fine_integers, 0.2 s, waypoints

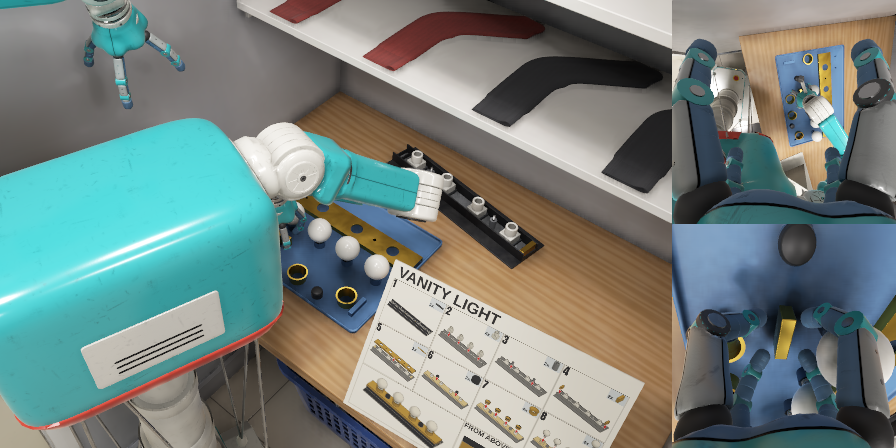R 218 -359 30, 3 -12 -99, -23 -97 10, 44, tips 0 -29 123, 28 0 123, 0 29 123, -28 0 123. L 272 -140 510, 32 -19 -93, 78 -50 37, 126, tips 0 73 123, 73 0 123, 0 -73 123, -73 0 123. Base. Camera -698 70 1157, 58 -36 -73, -51 -86 2
21799,-35916,3001,30099,-3427,722,4391,0,-2862,12317,2822,0,12309,0,2868,12309,-2835,0,12313,27230,-14013,51041,24587,13463,2787,12610,0,7273,12312,7280,0,12308,0,-7279,12308,-7279,0,12308,0,0,0

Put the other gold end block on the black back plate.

21817,-35898,3009,30104,-3434,720,3415,0,-2418,12317,2375,0,12309,0,2421,12309,-2388,0,12313,27228,-14013,51042,24591,13466,2768,12610,0,7273,12311,7281,0,12308,0,-7279,12308,-7279,0,12308,0,-1,4
